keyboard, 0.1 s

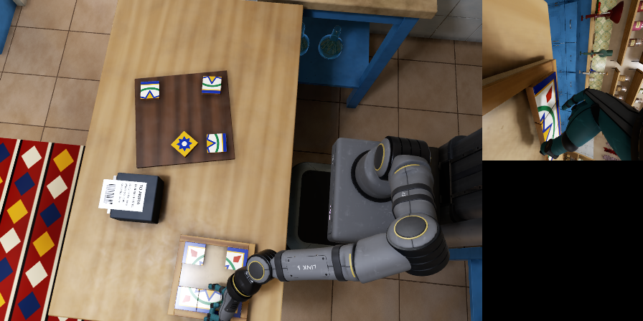R -90 993 -100, -68 73 8, -12 0 -99, 44, tips 13 0 104, 13 77 105, 5 37 60. Base. Camera 1032, -1 97 26, 100 1 0

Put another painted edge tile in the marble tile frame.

> a2 r6 w13 k3 e3 thumb 0 -1 0 middle 0 -1 1
